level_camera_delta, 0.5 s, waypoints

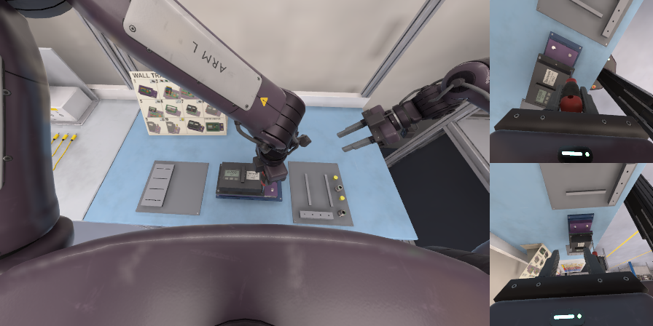R 324 429 325, -67 75 0, 0 -1 -100, 48. L 67 470 218, 0 100 0, 28 0 -96, 33. Base. Head 0 60. Camera 692, 0 87 49, 100 0 0

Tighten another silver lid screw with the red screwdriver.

R501500500 L501502500501634500467 B500500500
